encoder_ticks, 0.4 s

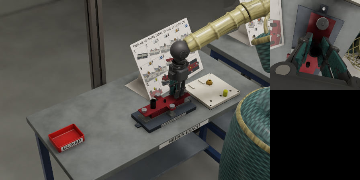R joints 129 42 49 122 -71 -66 -19, 616 -166 97, 0 0 -100, -99 11 0, 23. Torso joints 611. Base. Camera -318 967 1211, 59 -54 -60, -68 -73 0
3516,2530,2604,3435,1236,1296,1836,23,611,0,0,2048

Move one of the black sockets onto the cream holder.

3542,2540,2609,3432,1262,1275,1819,0,612,0,0,2048
